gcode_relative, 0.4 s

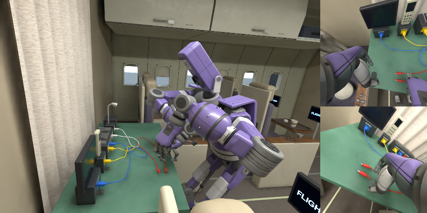R 357 97 38, 5 -1 -100, 98 -21 5, 12, tips 17 28 107, 18 66 107, 6 43 75, -10 40 66. L 421 223 195, -26 -28 -93, -88 -32 34, 13, tips 17 -27 106, 17 -67 108, 7 -44 74, -10 -40 66. Base. Camera 650 794 569, -30 -91 -29, -95 30 6

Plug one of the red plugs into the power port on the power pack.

T1 G91 G1 X12.0 Y12.6 Z-30.8 A0.2 B-0.4 C-0.1 S9.6
T1 M100 (thumb) 1.0 3.1 -1.0
T1 M100 (index) 0.4 -2.0 -0.3
T2 G91 G1 X0.0 Y0.0 Z0.0 A0.0 B0.0 C0.0 S12.7
